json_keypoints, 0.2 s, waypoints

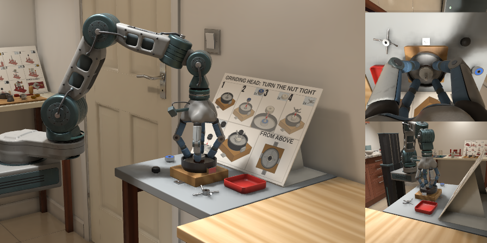R 465 -387 79, 0 0 -100, 66 76 0, 49, tips 0 -34 158, 34 0 157, 0 35 158, -34 0 157. Base. Camera -410 -1645 523, 53 82 -22, 84 -54 0
{"arm": {"points": [464.3, -386.7, 198.6, 441.8, -413.0, 78.6, 487.4, -360.5, 78.7], "thumb": [0.0, -33.9, 157.7], "index": [33.9, 0.0, 157.2], "middle": [0.0, 34.6, 157.7], "ring": [-33.8, 0.0, 157.3]}, "base": [0.0, 0.0, 0.000]}

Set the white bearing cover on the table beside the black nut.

{"arm": {"points": [464.0, -386.6, 192.3, 441.9, -412.9, 72.2, 487.3, -360.7, 72.4], "index": [34.0, 0.0, 157.2], "middle": [0.0, 34.4, 157.8], "ring": [-34.1, 0.0, 157.3]}, "base": [0.2, 0.0, 0.000]}
